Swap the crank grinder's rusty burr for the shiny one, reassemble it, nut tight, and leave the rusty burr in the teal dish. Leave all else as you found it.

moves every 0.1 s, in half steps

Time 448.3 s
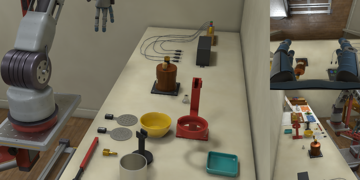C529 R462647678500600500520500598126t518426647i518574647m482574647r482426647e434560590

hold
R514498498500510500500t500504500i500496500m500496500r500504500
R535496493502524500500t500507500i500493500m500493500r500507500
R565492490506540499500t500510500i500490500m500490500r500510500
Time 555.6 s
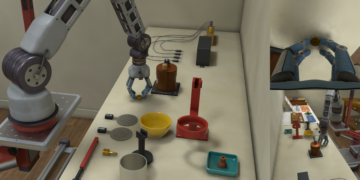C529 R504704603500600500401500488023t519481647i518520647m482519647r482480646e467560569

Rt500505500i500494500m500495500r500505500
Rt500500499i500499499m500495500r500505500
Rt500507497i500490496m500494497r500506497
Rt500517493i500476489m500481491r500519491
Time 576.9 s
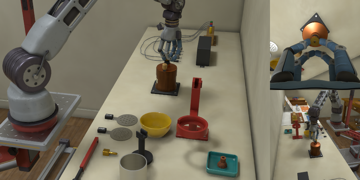C529 R539667620500600500584500555018t519483646i518517646m482505642r482495642e472563567

R481500495500620500500
R481500497500620500500
R480500501500620500500
R481500505500620500500
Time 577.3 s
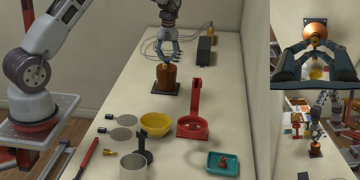C529 R535667619500600500596500473018t519483646i518517646m482505642r482495642e470560566

R483500511498622500500
R486500512498622500500
R488500516500620500500
R490500518500620500500
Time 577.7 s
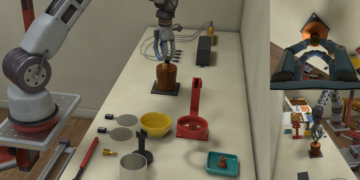C529 R532667621500600500551500414018t519483646i518517646m482505642r482495642e468560567

R495500519500620500500
R499500520500620500500
R505500519500620500500
R507500517498614500500
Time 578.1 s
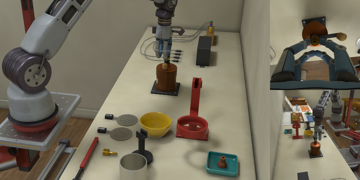C529 R532667626499600500459500409018t519483646i518518646m482505642r482495642e468561569

R505500509498574500500t499525488i501465482
R503500504i501465481
Ri501465481
R500500500500500500500i501465481
Rt500519492i501472488m500483491r500517491
Rt500507498i500490497m500494498r500506498
R498500500500498500500t500499500i500500501m500500501r500500501
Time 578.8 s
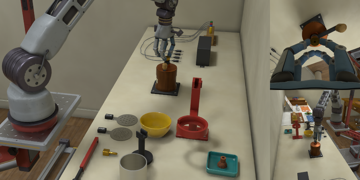C529 R532667627499600500440500420020t518482646i518518646m482505643r482494643e469562570

R498500500500496500500i500501500m500500499r500499500
R498500498500494500500t500500499m500500499
R497502496500480500500t500500499i500500499m500500499r500500499
R497500494500462500500t500498499i500502499m500502499r500498499
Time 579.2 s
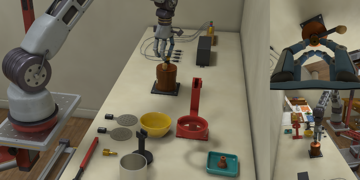C529 R532667626500600500449500414024t518480646i518519646m482507643r482492643e469562570

R497500490502428500500t500495500i500506500m500509501r500491501
R496500484502398500500t501494500i500506500m500513503r500488503
R499500480500382500500t501497501m500513504r500488504
R503500479500380500500t500501501i500500501m500509503
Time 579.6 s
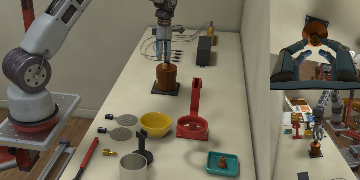C529 R531667623500600500518500402035t519475646i518525646m482519646r482480646e468560568

R507500481500378500500r500495501
R510500484500378500500i500498500m500503500
R514500488500378500500m500502500
R517500489502378502500
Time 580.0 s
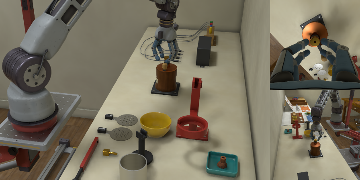C529 R534667620500600500587500450031t518477647i518523646m482523646r482477646e469560567

R517500493502378502500
R520500497500378500500
R518500501500378500500
R519500505500378500500
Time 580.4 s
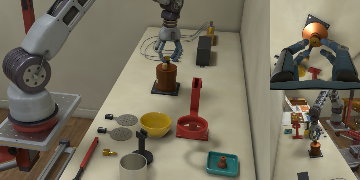C529 R537667619500600500597500524030t518477647i518523646m482523646r482477646e471562566

R516500510502380500500
R514500514502380500500
R510500515500378500500
R509500517500378500500
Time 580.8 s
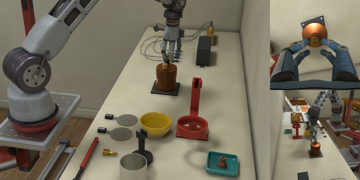C529 R540667622500600500535500594030t518477647i518523646m482523646r482477646e473564568

R503500520500378500500
R501500520500378500500
R495500519500378500500
R492500517502378500500
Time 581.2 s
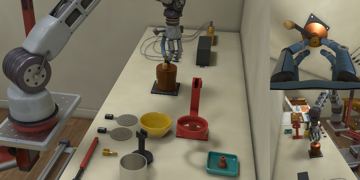C529 R540667626500600500451500587030t518477647i518523646m482523646r482477646e473566570

R488500514502378500500
R486500512500378500500
R483500509500380500500
R481500505500380500500
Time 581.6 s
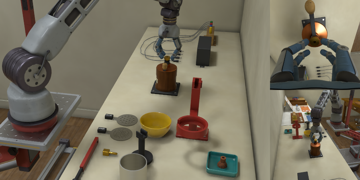C529 R537667629500600500402500519030t518477647i518523646m482523646r482477646e472566571

R480498499500378500500
R481500497500386500500
R490500498500426502500
hold
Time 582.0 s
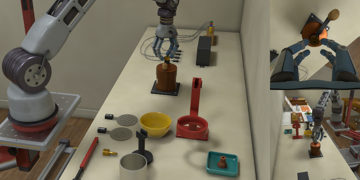C529 R534667628500600500410500456030t518477647i518523646m482523646r482477646e470564571

R500500500500496500500
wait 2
Rt500503499i500499500m500499500r500501500
R500500500500502500500t500506499i500495500m500496500r500505500
R500500500500504500500t500505500i500492500m500492500r500508500
